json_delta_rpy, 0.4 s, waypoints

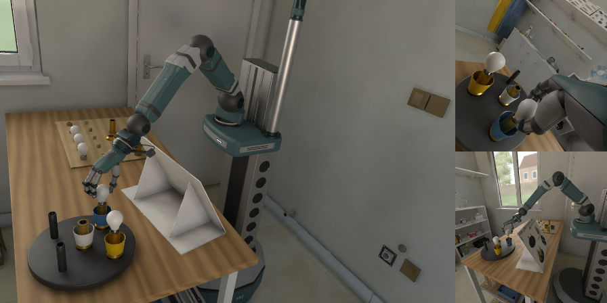R 675 287 163, 19 8 -98, 89 40 21, 47, tips 15 14 124, 21 76 126, 3 76 125. Base. Camera 869 1206 796, -51 -74 -44, -85 50 14

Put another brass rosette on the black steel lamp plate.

{"arm": {"position": {"x": 0.1, "y": 0.3, "z": 2.2}, "grip": 0.61, "thumb": {"thumb_x": 0.0, "thumb_y": -4.0, "thumb_z": 0.0}, "index": {"index_x": 0.0, "index_y": 8.0, "index_z": 0.0}, "middle": {"middle_x": 1.0, "middle_y": 7.6, "middle_z": 0.0}}}
